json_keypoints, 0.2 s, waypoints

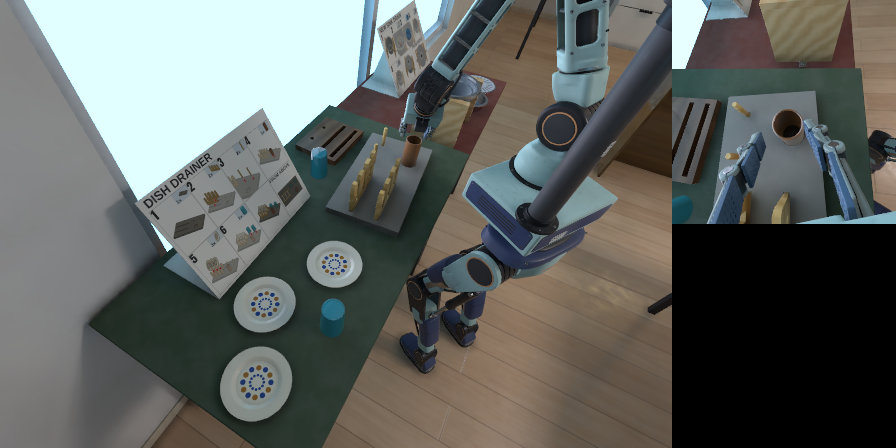R 365 125 168, 43 -35 -83, -63 -78 1, 57. Base. Camera -308 780 796, 55 -33 -77, -46 -89 4
{"arm": {"points": [313.1, 167.1, 268.1, 388.6, 155.0, 167.9, 340.5, 95.1, 168.3]}, "base": [0.0, 0.0, 0.000]}

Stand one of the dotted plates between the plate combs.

{"arm": {"points": [279.2, 200.6, 283.7, 346.6, 182.2, 183.7, 322.4, 145.3, 183.9]}}
